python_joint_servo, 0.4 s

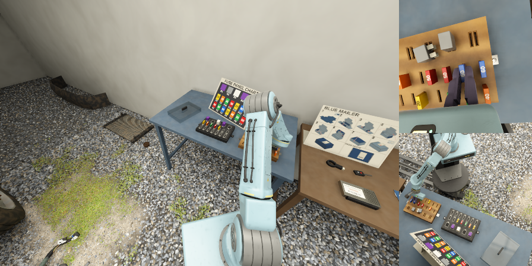R joints 17 52 -39 109 -58 -32 -92, 496 -416 65, 43 -37 -82, -66 -75 0, 7. Torso joints 541. Base. Head -12 43. Camera 21 168 714, 72 -15 -68, -20 -98 0
arm.servo_j([0.300, 0.903, -0.676, 1.894, -1.010, -0.561, -1.606])
arm.gripper.move(0.007)
torso.move(0.541)
base.move(0.000, 0.000, 0.000)
head.move(-0.201, 0.749)

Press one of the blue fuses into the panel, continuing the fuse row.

arm.servo_j([0.235, 0.813, -0.680, 1.892, -1.213, -0.475, -1.433])
arm.gripper.move(0.000)
torso.move(0.540)
head.move(-0.198, 0.749)
